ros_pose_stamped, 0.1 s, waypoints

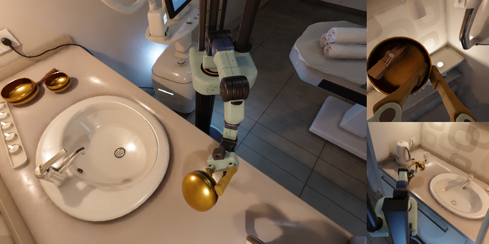R 535 -80 1046, 81 -40 43, 16 85 50, 2. Camera 631 -147 1518, -55 0 -84, 7 100 -5
pose: {position: {x: 0.5348, y: -0.0799, z: 1.0457}, orientation: {x: 0.266, y: 0.461, z: 0.051, w: 0.845}}
gripper: {position: 0.0021}

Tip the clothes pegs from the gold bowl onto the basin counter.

pose: {position: {x: 0.5342, y: -0.0746, z: 1.0472}, orientation: {x: 0.229, y: 0.473, z: 0.030, w: 0.850}}
gripper: {position: 0.0000}
